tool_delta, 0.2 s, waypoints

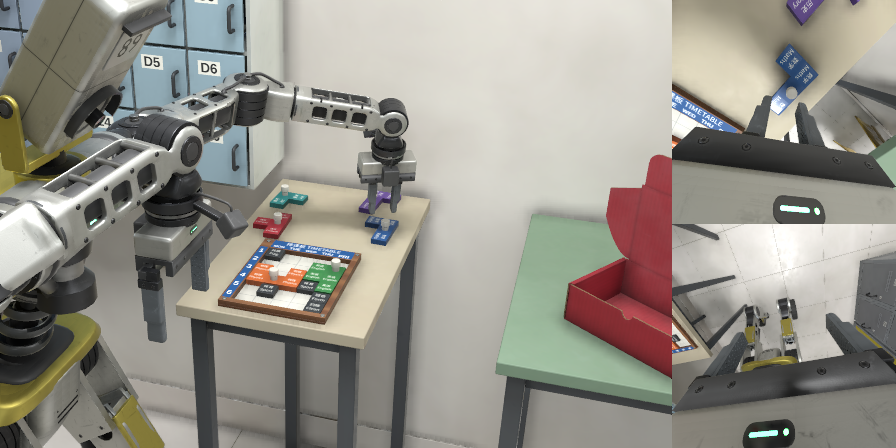R -178 599 952, 0 100 0, -29 0 -96, 110. L 112 836 1724, -3 99 15, 98 1 18, 34. Base. Camera 1709, 1 45 89, 100 -2 0

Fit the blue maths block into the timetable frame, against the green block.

R500500500 L511511512500502495500
